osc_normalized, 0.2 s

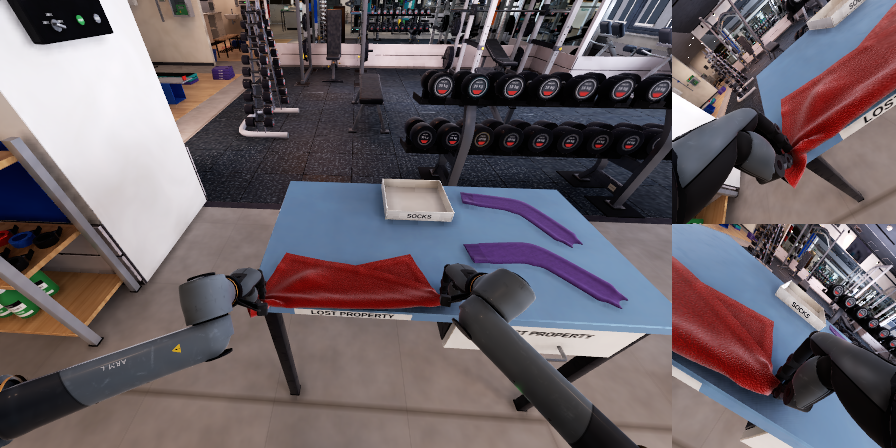R 551 -232 825, 9 1 -100, 99 4 9, 0, tips 16 33 123, 24 49 125, 6 48 125, -13 48 120. L 480 240 832, 5 0 -100, -100 -5 -5, 0, tips 18 -44 121, 25 -60 125, 6 -58 125, -13 -52 121. Base. Camera 134 9 1403, 75 8 -66, 10 -99 0

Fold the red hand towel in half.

[0.000, 0.000, 0.000, 0.000, 0.000, 0.000, 1.00, 0.000, 0.000, 0.000, 0.000, 0.000, 0.000, 0.000, 0.000, 0.000, 0.000, 0.000, 0.000, 0.002, -0.003, 0.048, 0.000, 0.000, 0.000, 1.00, -0.013, 0.122, 0.063, 0.009, -0.089, 0.034, 0.000, -0.065, 0.018, -0.002, -0.057, 0.003, 0.000, 0.000, 0.000]
